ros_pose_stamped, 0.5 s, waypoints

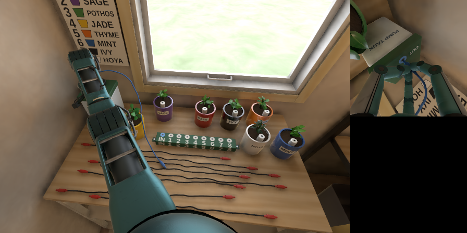R 654 440 226, 58 50 -65, 51 40 76, 2, tips 0 -5 144, 10 6 150, -10 6 150. Base. Head 6 48. Camera 108 9 711, 66 7 -75, 11 -99 0
pose: {position: {x: 0.6535, y: 0.4401, z: 0.2260}, orientation: {x: 0.390, y: 0.819, z: 0.385, w: 0.170}}
gripper: {position: 0.0019}
thumb: {thumb_x: 0.0000, thumb_y: -0.0045, thumb_z: 0.1437}
index: {index_x: 0.0101, index_y: 0.0058, index_z: 0.1501}
middle: {middle_x: -0.0100, middle_y: 0.0058, middle_z: 0.1502}
base: {forward: 0.0000, left: 0.0000, turn_left: 0.000}
head: {pan: 0.113, tilt: 0.845}

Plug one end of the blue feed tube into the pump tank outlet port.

pose: {position: {x: 0.6533, y: 0.4398, z: 0.2034}, orientation: {x: 0.390, y: 0.820, z: 0.383, w: 0.168}}
gripper: {position: 0.0235}
thumb: {thumb_x: 0.0000, thumb_y: -0.0041, thumb_z: 0.1432}
index: {index_x: -0.0243, index_y: -0.0138, index_z: 0.1190}
middle: {middle_x: 0.0249, middle_y: -0.0145, middle_z: 0.1173}
